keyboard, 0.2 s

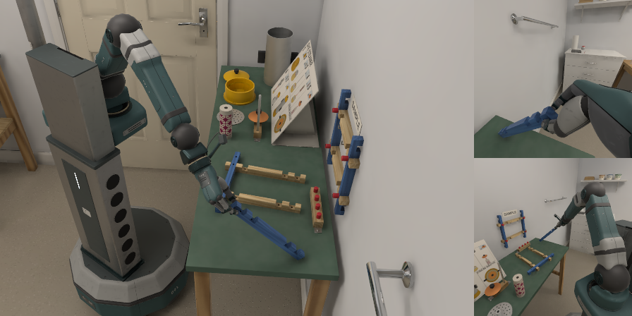R 13 879 814, 64 76 -3, -5 0 -100, 7, tips 15 31 124, 15 62 125, 6 44 65. Base. Camera 1095, 1 65 76, 100 -2 0

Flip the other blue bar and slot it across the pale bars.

> r48 x7
